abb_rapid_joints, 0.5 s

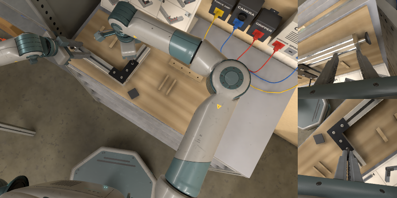R joints 103 22 -95 93 -78 90 144, 614 -61 986, -1 -1 -100, 96 29 -1, 4. L joints 79 49 -79 117 -109 64 24, 641 147 914, 40 -40 -83, 70 71 0, 50. Torso joints 640. Base. Camera 240 -182 1867, 24 2 -97, 15 -99 1
T_ROB_R: MoveAbsJ [102.9,21.6,-94.8,92.9,-78.0,90.0,144.1], vmax, fine, tool0;
T_ROB_R: g_MoveTo 4.3;
T_ROB_L: MoveAbsJ [78.6,49.1,-79.0,116.6,-109.2,63.7,24.3], vmax, fine, tool0;
T_ROB_L: g_MoveTo 50.3;
Set_torso [639.9];
Set_base [0.0,0.0,0.0];

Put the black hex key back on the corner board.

T_ROB_R: MoveAbsJ [103.8,21.3,-93.9,92.0,-76.9,91.6,139.8], vmax, fine, tool0;
T_ROB_R: g_MoveTo 0.0;
T_ROB_L: MoveAbsJ [78.4,48.9,-79.2,116.4,-109.4,63.7,24.2], vmax, fine, tool0;
T_ROB_L: g_MoveTo 50.5;
Set_base [0.0,-0.1,0.0];
